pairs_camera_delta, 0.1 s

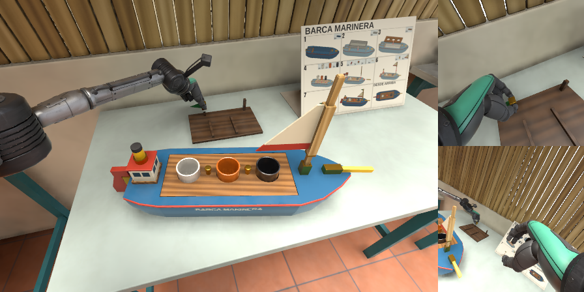R 467 -136 292, -45 40 80, -43 -88 20, 35, tips 15 22 124, 24 72 125, 6 72 126, -10 40 66, -22 39 59. L -55 -147 713, 42 57 71, 20 70 -68, 3, tips 15 -35 124, 15 -61 125, 6 -45 63, -10 -42 57, -22 -41 51. Base. Head 9 37. Camera 469, -2 -70 -72

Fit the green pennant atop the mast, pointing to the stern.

R: position x=+0 y=+0 z=+0 grip=+1 thumb thumb_x=+0 thumb_y=-1 thumb_z=+0 index index_x=+0 index_y=+0 index_z=+0 ring ring_x=+0 ring_y=+0 ring_z=-1 little little_x=+0 little_y=+0 little_z=+0 | L: position x=+6 y=-2 z=-15 rotation rx=+0.0 ry=+0.3 rz=+0.4 grip=-3 thumb thumb_x=+3 thumb_y=-25 thumb_z=-11 index index_x=+5 index_y=+24 index_z=-10 middle middle_x=+0 middle_y=+0 middle_z=+0 ring ring_x=+0 ring_y=+0 ring_z=+0 little little_x=+0 little_y=-1 little_z=-1 | base forward=+0 left=+0 turn_left=+0.0 | head pan=-0.1 tilt=+0.0
